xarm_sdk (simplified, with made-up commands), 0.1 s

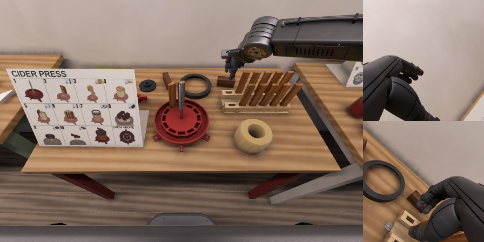R 598 -177 220, 1 1 -100, 100 -1 1, 28, tips 12 19 105, 20 60 106, 5 59 106, -8 33 55, -18 33 50. L 450 404 420, 56 -27 -79, -71 34 -62, 81, tips 13 10 103, 18 -89 104, 3 -90 105, -11 -90 102, -24 -88 86. Base. Head 0 54. Camera 125 1 585, 58 0 -81, 0 -100 0
right.set_servo_cartesian([598.1, -176.6, 219.6, 179.6, -0.7, 89.7])
right.set_gripper_position(292)
right.move_thumb(12.0, 19.1, 105.0)
right.move_index(20.4, 59.5, 105.6)
right.move_middle(4.9, 59.2, 105.6)
right.move_ring(-8.4, 33.5, 55.4)
right.move_little(-17.7, 32.7, 50.2)
left.set_servo_cartesian([450.1, 404.0, 419.6, -141.9, -0.2, -115.5])
left.set_gripper_position(850)
left.move_thumb(12.6, 10.3, 103.3)
left.move_index(17.7, -89.0, 104.3)
left.move_middle(3.4, -89.5, 105.3)
left.move_ring(-10.5, -90.1, 102.1)
left.move_little(-23.7, -87.9, 85.7)
base.move(0.0, 0.0, 0.0)
head.move(-0.1, 54.5)

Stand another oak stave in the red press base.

right.set_servo_cartesian([602.5, -254.6, 197.1, 179.7, -0.2, 90.1])
right.set_gripper_position(291)
right.move_thumb(12.1, 19.8, 105.0)
right.move_index(20.4, 59.6, 105.5)
right.move_middle(4.9, 59.3, 105.6)
right.move_ring(-8.5, 33.6, 54.9)
right.move_little(-18.1, 32.8, 49.5)
left.set_servo_cartesian([450.3, 404.0, 419.5, -142.0, -0.2, -115.5])
base.move(-0.1, 0.1, 0.0)
